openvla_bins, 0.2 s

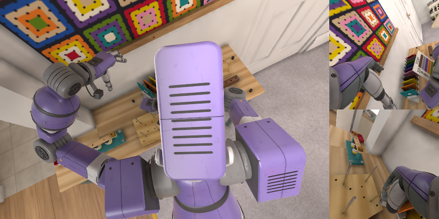R -72 12 894, 9 30 95, -92 -33 19, 0, tips 18 37 105, 19 53 107, 7 45 63, -10 43 56. L -177 -131 636, 12 17 98, -38 92 -11, 96, tips 15 12 123, 21 -106 124, 4 -106 125, -13 -107 122. Base. Camera 926, -16 -33 -93

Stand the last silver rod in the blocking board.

129 129 132 128 128 128 0 128 128 128 128 128 128 128 128 128 128 128 128 128 128 128 128 128 128 255 128 128 128 128 128 128 128 128 128 128 128 128 128 128 128
